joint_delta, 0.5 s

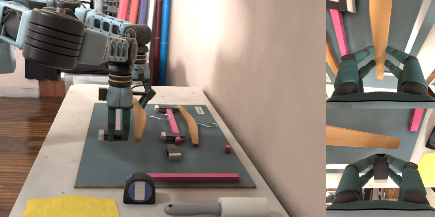R joints 94 87 -109 135 -100 80 -18, 327 -308 96, -2 0 -100, -40 -92 1, 10, tips 19 -12 129, 19 14 130, -19 20 130, -19 -19 130. L joints 84 -4 -96 62 -91 81 -132, 486 -85 97, -1 -3 -100, -95 31 0, 20, tips 19 17 130, 19 -19 131, -19 -17 131, -19 16 131. Torso joints 640. Base. Camera -71 -1202 491, 48 82 -31, 87 -49 5

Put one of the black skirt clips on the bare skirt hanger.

R497467504494504497527490t500522489i500463475m500460476r500537477 L500503502502502499499485t500473487i500541473m500540473r500461474 B500500500
